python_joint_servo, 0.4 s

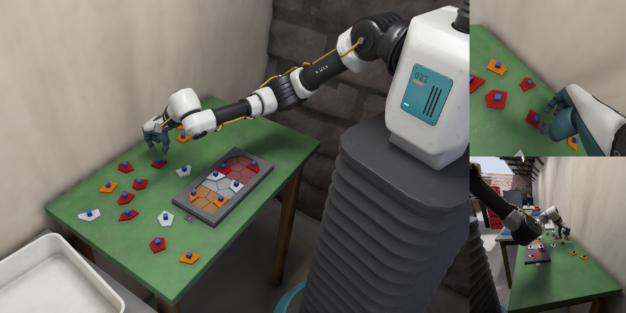R joints 4 42 88 7 -78 66, 408 -576 922, -4 -1 -100, 42 -91 0, 11, tips 15 28 124, 15 65 126, 7 43 74, -10 40 66, -22 39 59. Torso joints 448. Base. Camera 825 344 1726, -47 -61 -64, -81 59 3
arm.servo_j([0.069, 0.727, 1.528, 0.123, -1.360, 1.147])
arm.gripper.move(0.011)
arm.move_thumb(0.015, 0.028, 0.124)
arm.move_index(0.015, 0.065, 0.126)
arm.move_middle(0.007, 0.043, 0.074)
arm.move_ring(-0.010, 0.040, 0.066)
arm.move_little(-0.022, 0.039, 0.059)
torso.move(0.448)
base.move(0.000, 0.000, 0.000)

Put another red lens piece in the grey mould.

arm.servo_j([0.085, 0.698, 1.467, 0.099, -1.306, 1.132])
arm.move_ring(-0.010, 0.040, 0.065)
